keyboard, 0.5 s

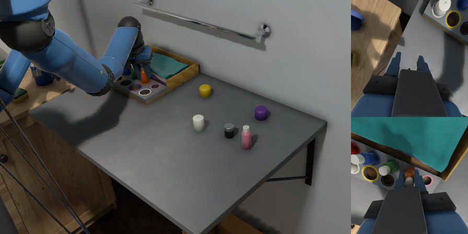R -214 785 1446, 6 97 25, 97 0 -22, 26. L -513 754 1425, 18 93 33, 88 0 -48, 46. Base. Camera 846, -7 57 82, 99 12 0

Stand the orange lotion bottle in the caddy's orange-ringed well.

R> f9 w1 x6
